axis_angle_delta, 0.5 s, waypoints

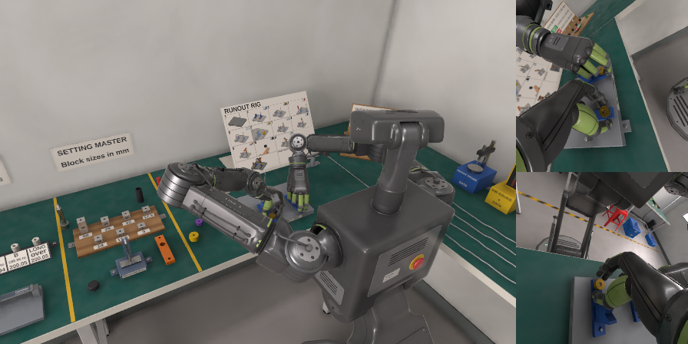R 407 -63 46, -1 0 -100, -88 47 1, 30, tips 15 24 124, 24 69 126, 6 69 125, -10 40 66, -21 39 60. L 408 60 45, 0 0 -100, -28 96 0, 30, tips 15 -24 125, 24 -70 125, 6 -69 125, -10 -40 66, -22 -39 60. Base. Camera -386 585 882, 71 -42 -57, -49 -87 2

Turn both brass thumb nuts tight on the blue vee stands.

right position: 0.0 0.0 0.0; gripper: 1.1; thumb: 0.0 1.0 0.0; index: 0.0 -0.7 -0.1; middle: 0.0 -0.8 0.0; ring: 0.0 0.0 0.0; little: 0.0 0.0 -0.1
left position: 0.0 0.0 0.0; rotation: 0.77 0.63 -0.01 0.2; gripper: 1.7; thumb: 0.0 -0.7 -0.1; index: 0.0 0.5 0.0; middle: 0.0 0.4 0.0; ring: 0.0 0.0 0.0; little: 0.0 0.0 0.0
base: 0.0 0.0 0.0
